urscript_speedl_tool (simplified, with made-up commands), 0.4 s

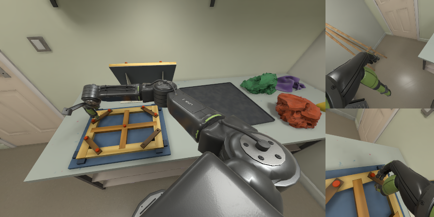R -377 466 399, 0 100 0, -81 0 58, 16, tips 14 31 123, 23 61 124, 6 62 124, -10 42 56, -22 41 51. L -522 129 -142, 0 100 0, 96 0 -28, 96, tips 15 12 123, 21 -106 124, 4 -106 125, -13 -107 122, -28 -104 102. Base. Head -38 45. Camera 550, 0 71 71, 100 0 0

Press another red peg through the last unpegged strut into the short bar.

right: speedl(in_tool([-0.151, -0.182, -0.012, -0.01, 0.01, -0.21]), a=5)
right: rq_move(205)
right: set_thumb([0.002, -0.003, 0.003])
right: set_index([0.001, 0.003, 0.001])
right: set_middle([0.003, 0.005, 0.003])
right: set_ring([0.001, -0.002, 0.019])
right: set_little([-0.001, -0.005, 0.015])
left: speedl(in_tool([0.001, 0.001, 0.000, 0.00, 0.00, 0.00]), a=5)
left: rq_move(0)
left: set_thumb([0.000, 0.000, 0.000])
left: set_index([0.000, 0.000, 0.000])
left: set_middle([0.000, 0.000, 0.000])
left: set_ring([0.000, 0.000, 0.000])
left: set_little([0.000, 0.000, 0.000])
set_base([0.000, 0.000, 0.000])
set_head([0.00, 0.00])
